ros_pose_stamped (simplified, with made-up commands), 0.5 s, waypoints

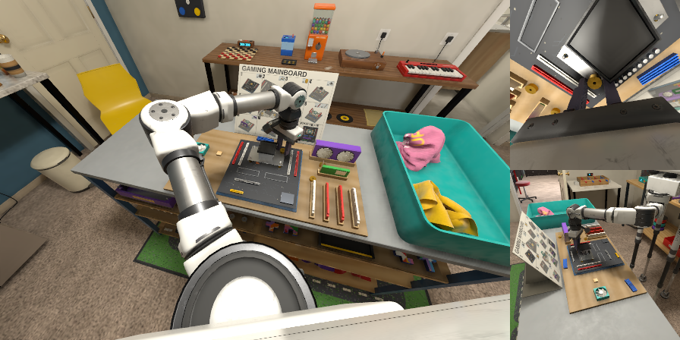R 731 -178 888, 0 0 -100, 82 57 0, 28. Base. Camera 246 -9 1370, 63 -7 -77, -11 -99 0
pose: {position: {x: 0.7307, y: -0.1779, z: 0.8877}, orientation: {x: -0.465, y: -0.885, z: -0.001, w: 0.003}}
gripper: {position: 0.0285}
base: {forward: 0.0000, left: 0.0000, turn_left: 0.000}

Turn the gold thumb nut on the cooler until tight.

pose: {position: {x: 0.7304, y: -0.1780, z: 0.8862}, orientation: {x: -0.613, y: -0.790, z: -0.001, w: 0.003}}
gripper: {position: 0.0185}
base: {forward: -0.0003, left: -0.0001, turn_left: 0.000}
